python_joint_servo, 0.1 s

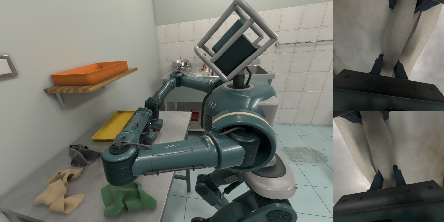R joints 100 25 -101 108 82 -79 -5, 448 -48 843, 24 1 -97, 97 -1 24, 28. L joints 95 29 -95 110 79 -83 -9, 450 68 842, 24 -1 -97, -97 1 -24, 30. Torso joints 271. Base. Camera 121 606 1330, 28 -86 -42, -96 -26 -10
right.servo_j([1.738, 0.428, -1.758, 1.882, 1.437, -1.379, -0.083])
right.gripper.move(0.028)
left.servo_j([1.650, 0.505, -1.665, 1.915, 1.375, -1.452, -0.153])
left.gripper.move(0.030)
torso.move(0.271)
base.move(0.000, 0.000, 0.000)

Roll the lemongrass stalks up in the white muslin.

right.servo_j([1.765, 0.427, -1.791, 1.938, 1.360, -1.360, -0.012])
right.gripper.move(0.027)
left.servo_j([1.657, 0.517, -1.679, 1.973, 1.293, -1.437, -0.094])
left.gripper.move(0.028)
